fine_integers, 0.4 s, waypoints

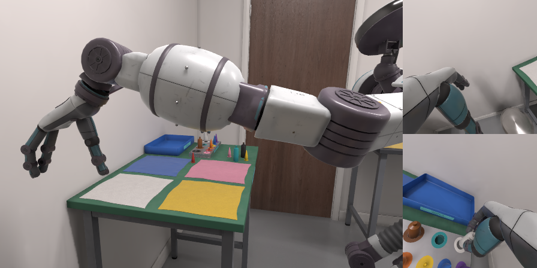R 905 -457 95, -1 1 -100, 97 -25 -1, 18, tips 22 39 153, 30 78 154, 6 76 155. L 954 610 216, 0 0 -100, -98 -20 0, 119, tips 21 13 152, 30 -130 154, 6 -130 154. Base. Camera 535 1078 413, 25 -95 -21, -97 -25 0
90499,-45697,9513,-24740,-19203,-7,1764,2200,3888,15346,3039,7774,15437,593,7610,15472,95448,60966,21551,24316,-19874,-47,11900,2139,1349,15195,2993,-12957,15361,577,-13008,15449,0,0,0

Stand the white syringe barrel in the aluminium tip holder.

90414,-45648,9177,-24751,-19202,-24,277,2193,4522,15229,3020,7483,15356,639,7279,15352,95432,60971,21574,24318,-19875,-45,11900,2136,1349,15195,2993,-12957,15361,577,-13008,15449,-8,-12,-1
